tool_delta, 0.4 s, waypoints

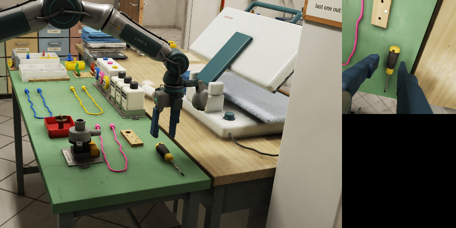R 41 560 1333, 1 100 0, 92 -1 39, 48. Base. Camera 640, 3 35 94, 100 -8 0

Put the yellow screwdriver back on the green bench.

R499500420500500500500 B500500500
